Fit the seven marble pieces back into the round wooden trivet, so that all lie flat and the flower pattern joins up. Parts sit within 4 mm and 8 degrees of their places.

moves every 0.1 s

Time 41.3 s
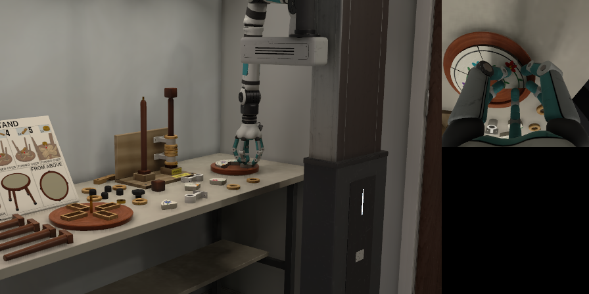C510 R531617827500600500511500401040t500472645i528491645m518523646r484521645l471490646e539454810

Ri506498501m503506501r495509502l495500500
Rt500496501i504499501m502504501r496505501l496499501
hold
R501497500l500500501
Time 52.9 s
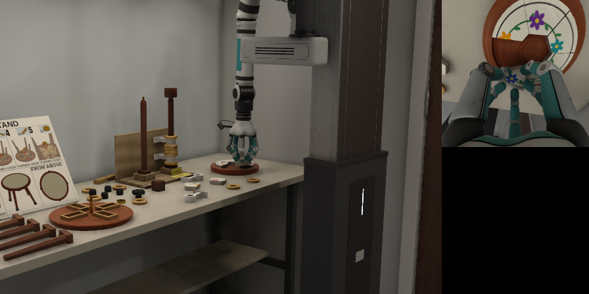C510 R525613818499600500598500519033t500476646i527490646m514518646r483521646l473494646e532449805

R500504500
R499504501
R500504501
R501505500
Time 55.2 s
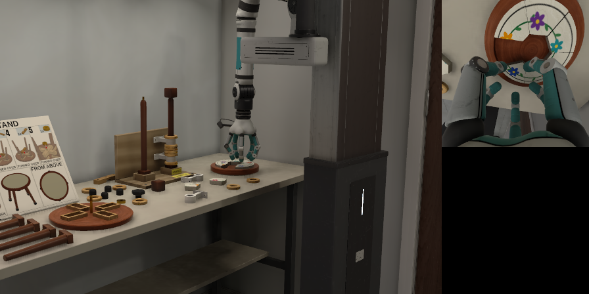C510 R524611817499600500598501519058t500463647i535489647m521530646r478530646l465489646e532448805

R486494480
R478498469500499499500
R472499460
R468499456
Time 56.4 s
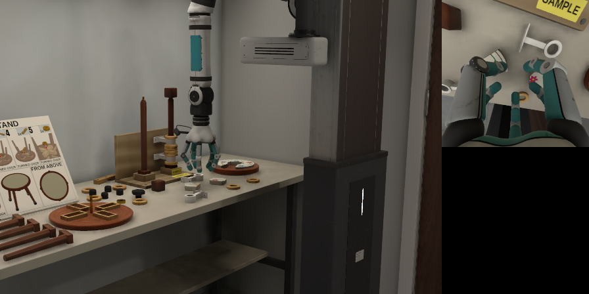C510 R485611762500600500598500521058t500463647i535489647m521530646r478530646l465489646e494446761

R476508471
R484513481
R492512491
R497509498
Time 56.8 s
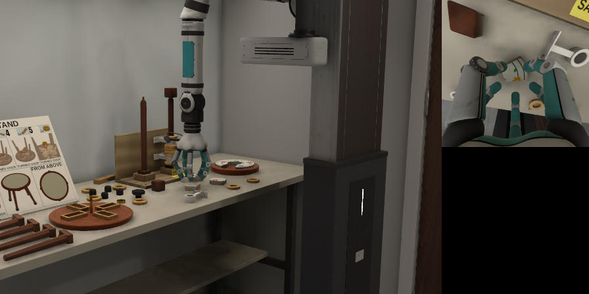C510 R479616755500600500598500522058t500463647i535489647m521530646r478530646l465489646e490451752

R499505500
R501501500
hold
hold
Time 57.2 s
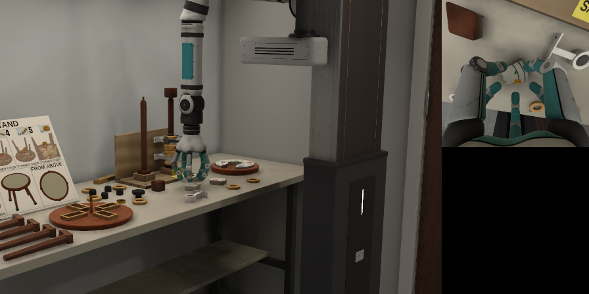C510 R478617755500600500598500522058t500463647i535489647m521530646r478530646l465489646e490453752

R501505500
R501511500
R502512500
R502510500500500500500
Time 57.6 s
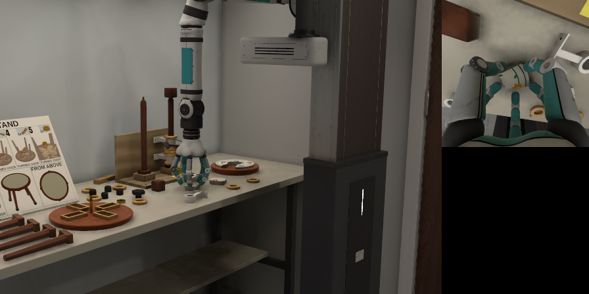C510 R478621755500600500598500522058t500463647i535489647m521530646r478530646l465489646e489457752

hold
R502501500
hold
R502499500
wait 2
Rt500503500i496501500m498498500r501498500l503501500
Rt500505500i495502500m497496500r502496500l504501500
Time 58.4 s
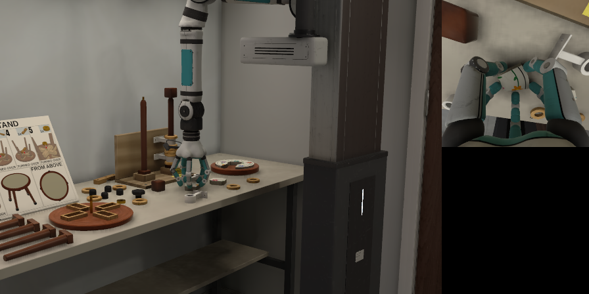C510 R478622755500600500598500522057t500463647i534489647m521529646r479530646l465489646e489458753

Rt500505500i495502500l504501500
Rt500505500i500500499m501500500r502497500l499500500
Rt500505500m501501500r503497500
Rt500505500r503497500
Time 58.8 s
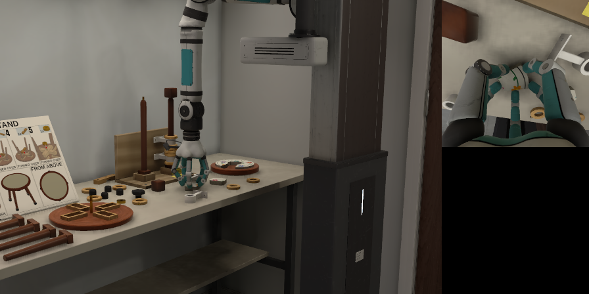C510 R478622755500600500598500522049t500469647i533489647m521528647r481526646l465489647e489458753

Rt500505500r503497500l501500500
Rt500502499i496501499m497496499r502497499l505501499
Rt500504497i492503498m494492497r504493497l509503497
hold
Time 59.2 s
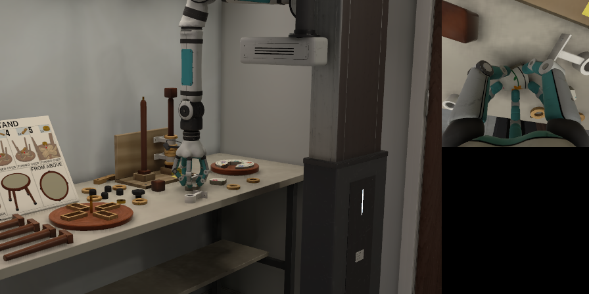C510 R478622755500600500598500522042t500474645i530490646m519526646r483523646l468490646e489458753

Rt500504498l506502498
Rt500503500i493502498m495494498r504495498l506502499
Rt500503499i492502497m494494497r504494497l507503498
Rt500503499i491503497m494493497r505493497l509503497
Rt500504498i490503496m493491496r506492496l510503496
Rt500505498i488503495m492490495r506491495l511504496
Rt500506498i487504495m491489495r507490495l512504496
Rt500506497m491489494r508489494l513504495
hold
R502500500
R502497500
R502489499
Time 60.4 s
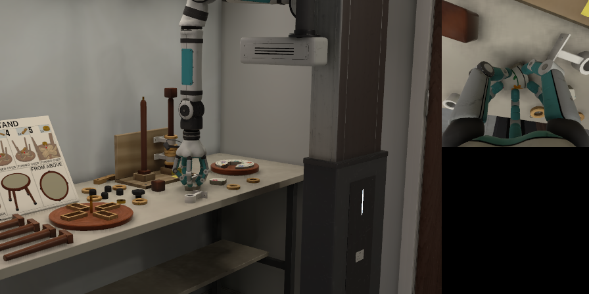C510 R478622755500600500598500522039t500476645i530490646m519525646r484522646l469490646e489457753

R502478499
R502472501500498501500
R504471504500495500500
R507478509500489500500
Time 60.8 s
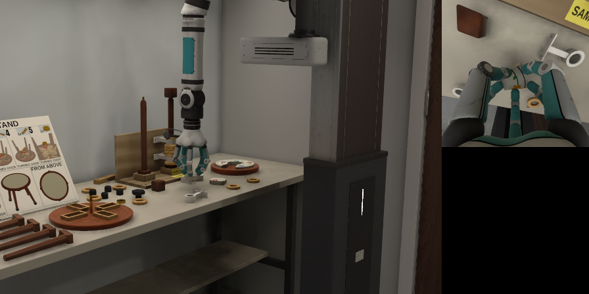C510 R479611756500600500597501525039t500476645i530490646m519525646r484522646l469489646e491447753

R511488516500480500500
R514495522500472500500
R515498525500467500500
R517500527500465500500
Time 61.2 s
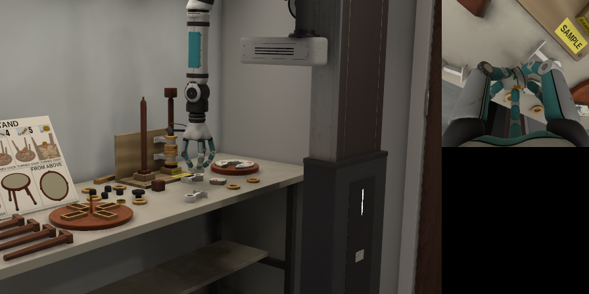C510 R484608765500600500580500561039t500476645i530490646m519525646r484522646l469489646e495444761

R517500527500464500500
R517499527500464500500
R516499527500464500500
R515499528500464500500
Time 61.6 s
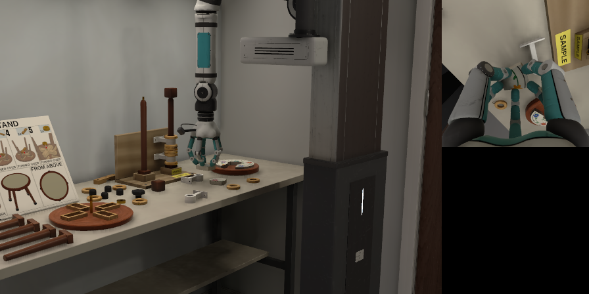C510 R491608777500600500536500593039t500476645i530490646m519525646r484522646l469489646e500444772

R515498528500465500500
R515498528500465500500
R515499528499464500500
R516499528499464500500
